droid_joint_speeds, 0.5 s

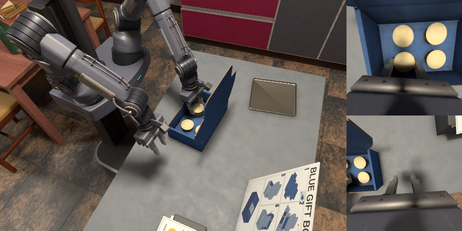R joints -2 28 -6 105 -30 35 19, 501 -250 991, 24 -1 -97, -3 -100 0, 35. L joints -36 56 -23 99 -6 23 17, 499 40 891, 20 -3 -98, -17 -99 0, 55. Torso joints 584. Base. Camera 830 -576 1759, -37 48 -79, 86 50 -10

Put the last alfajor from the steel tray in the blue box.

[0.00, 0.00, 0.00, 0.00, 0.00, 0.00, 0.00, 0.68, 0.02, 0.05, 0.01, -0.01, 0.00, -0.04, 0.00, 0.36, 0.000, 0.000, 0.000, 0.000]
